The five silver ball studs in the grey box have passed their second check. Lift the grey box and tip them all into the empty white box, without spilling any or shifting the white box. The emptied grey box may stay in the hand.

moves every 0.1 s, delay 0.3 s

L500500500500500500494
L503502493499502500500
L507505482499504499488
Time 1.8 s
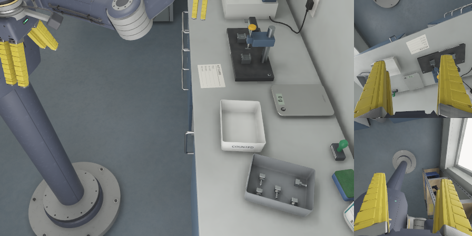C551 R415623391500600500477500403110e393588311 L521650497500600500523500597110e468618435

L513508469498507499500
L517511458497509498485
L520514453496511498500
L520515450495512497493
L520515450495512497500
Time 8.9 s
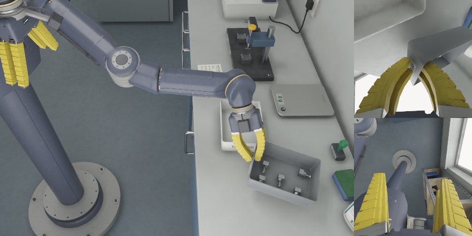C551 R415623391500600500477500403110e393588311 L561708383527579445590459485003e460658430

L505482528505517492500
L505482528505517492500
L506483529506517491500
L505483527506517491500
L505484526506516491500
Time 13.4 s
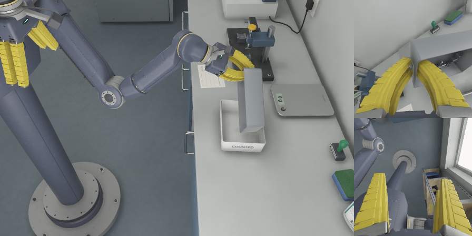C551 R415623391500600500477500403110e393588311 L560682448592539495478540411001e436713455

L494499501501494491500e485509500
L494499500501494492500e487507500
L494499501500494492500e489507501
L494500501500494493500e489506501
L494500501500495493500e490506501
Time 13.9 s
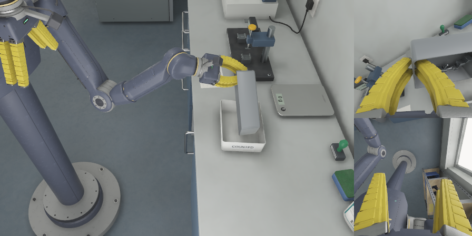C551 R415623391500600500477500403110e393588311 L556684448597523506495544411001e428719457

L494499500500495493500e491505501
L494500500500495493500e492505502
L495500500500495493500e493505502
L495500501500496494500e494504503
L494499501499496494500e494504504
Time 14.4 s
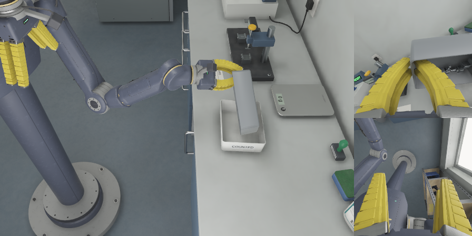C551 R415623391500600500477500403110e393588311 L553684449598511516509546412001e423722458

L494500501499496494500e495505505
L494500500499497494500e495504505
L494500500499497494500e494504502
L494500501499497494500
L494500500500498494500
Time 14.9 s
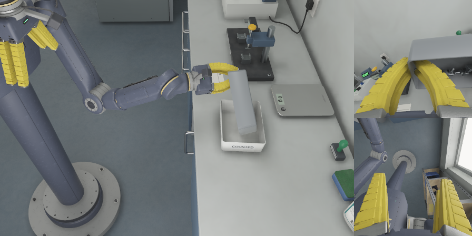C551 R415623391500600500477500403110e393588311 L550684449597501524521545413001e421724460

L494500500499498495500e497505508
L495500500499499495500e500505513
L495502501500499496500e500505514
L495502501500499496500
L494502500500500496500
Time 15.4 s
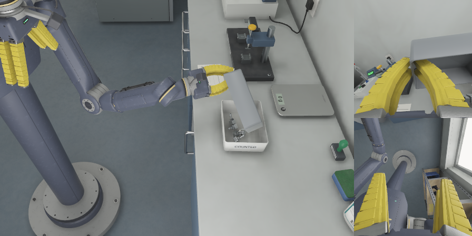C551 R415623391500600500477500403110e393588311 L547684449596492528528542414001e418726462

L493502500500501496500
L492502501500501495500
L491500501500501494500
L490499501499500493500
L490498501499499492500
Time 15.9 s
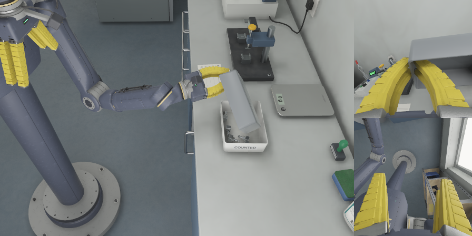C551 R415623391500600500477500403110e393588311 L544685449595485527531540414001e416729467

L491499500500498492500
L494499500500498494500
L498497500
L502488500500500501500
L506476500500500504500
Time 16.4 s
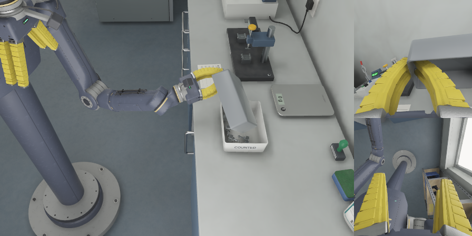C551 R415623391500600500477500403110e393588311 L539685449592473528537536414001e414731471

L512465499500500508500
L518460497500500511500
L526462492500501514500e533471467
L532469486500501516500e545467479
L537478483500500517500e548463481
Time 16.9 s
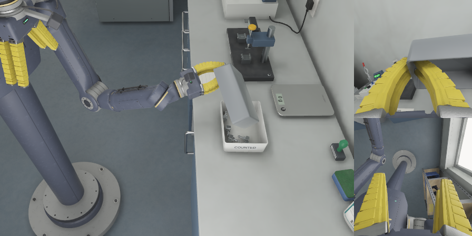C551 R415623391500600500477500403110e393588311 L543674449594480529535539415001e419725461

L538486481500500517500
L534493482500501515500
L527497485500501512500
L515500492499501507500
hold
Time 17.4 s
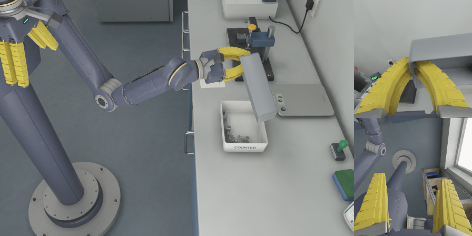C551 R415623391500600500477500403110e393588311 L560661442596507529522548415001e441707449

L500501501
hold
hold
hold
hold
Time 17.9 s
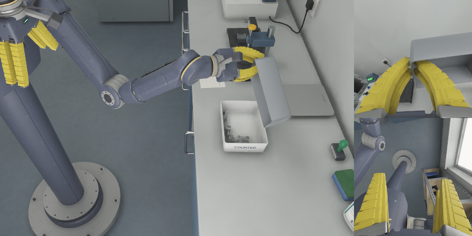C551 R415623391500600500477500403110e393588311 L566661439595515528517549415001e444702447

hold
hold
hold
hold
hold
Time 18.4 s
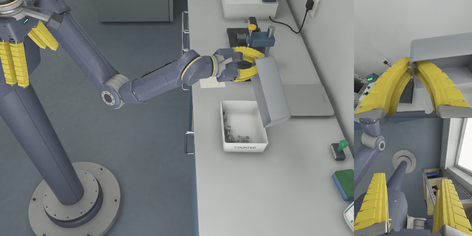C551 R415623391500600500477500403110e393588311 L566661439595515528517549415001e444702447

hold
hold
hold
hold
hold
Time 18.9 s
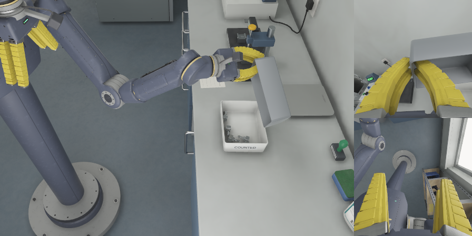C551 R415623391500600500477500403110e393588311 L566661439595515528517549415001e444702447

hold
hold
hold
hold
hold
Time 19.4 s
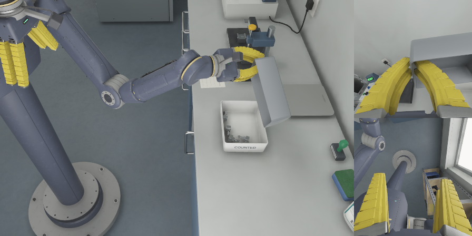C551 R415623391500600500477500403110e393588311 L566661439595515528517549415001e444702447

done
